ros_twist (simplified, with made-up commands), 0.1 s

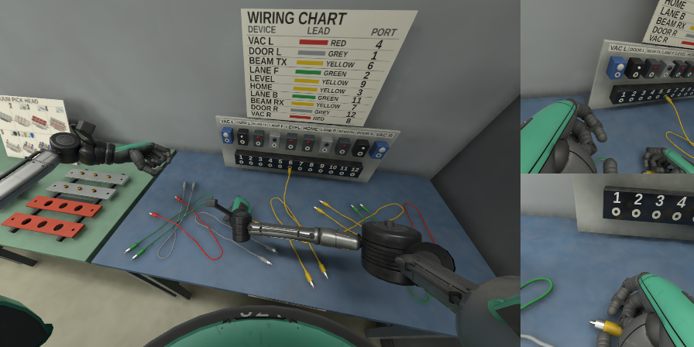R 455 120 4, 21 50 -84, 92 -38 1, 11, tips 18 29 106, 18 66 108, 6 44 75, -10 40 66, -22 39 60. L 482 290 216, -22 -73 -65, -97 24 5, 11, tips 17 -28 106, 17 -66 108, 6 -43 74, -10 -40 66, -22 -39 60. Base. Head 0 45. Camera 89 0 596, 70 0 -72, 0 -100 0

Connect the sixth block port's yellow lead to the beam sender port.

right_twist: {linear: {x: -0.002, y: -0.001, z: -0.025}, angular: {x: 0.00, y: 0.00, z: 0.00}}
right_gripper: {position: 0.011}
right_thumb: {thumb_x: 0.000, thumb_y: 0.000, thumb_z: 0.000}
right_index: {index_x: 0.000, index_y: 0.000, index_z: 0.000}
right_middle: {middle_x: 0.000, middle_y: 0.000, middle_z: 0.000}
right_ring: {ring_x: 0.000, ring_y: 0.000, ring_z: 0.000}
right_little: {little_x: 0.000, little_y: 0.000, little_z: 0.000}
left_twist: {linear: {x: 0.000, y: 0.000, z: 0.000}, angular: {x: 0.00, y: 0.00, z: 0.00}}
left_gripper: {position: 0.011}
left_thumb: {thumb_x: 0.000, thumb_y: 0.000, thumb_z: 0.000}
left_index: {index_x: 0.000, index_y: 0.000, index_z: 0.000}
left_middle: {middle_x: 0.000, middle_y: 0.000, middle_z: 0.000}
left_ring: {ring_x: 0.000, ring_y: 0.000, ring_z: 0.000}
left_little: {little_x: 0.000, little_y: 0.000, little_z: 0.000}
cmd_vel: {linear: {x: 0.000, y: 0.000}, angular: {z: 0.00}}
head: {pan: 0.00, tilt: 0.00}
